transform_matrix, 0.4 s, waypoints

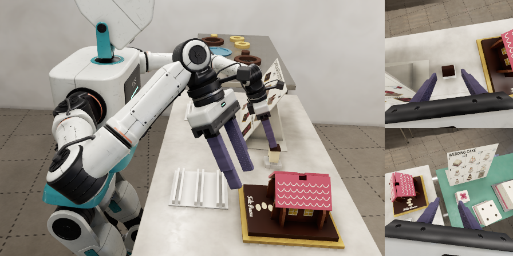R 469 -424 320, 43 -19 -88, -40 -92 0, 60. L 622 103 115, 39 1 -92, 2 -100 0, 78. Base. Camera 404 -1013 736, -6 88 -47, 100 8 2
right matrix: 0.807 -0.402 0.433 0.469 -0.354 -0.916 -0.189 -0.424 0.472 0.000 -0.881 0.320; gripper: 0.060
left matrix: 0.921 0.016 0.388 0.622 0.015 -1.000 0.005 0.103 0.388 0.001 -0.922 0.115; gripper: 0.078
base: 0.000 0.000 0.000

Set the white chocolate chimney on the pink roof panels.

left matrix: 0.922 0.015 0.387 0.633 0.015 -1.000 0.004 0.105 0.387 0.002 -0.922 0.089
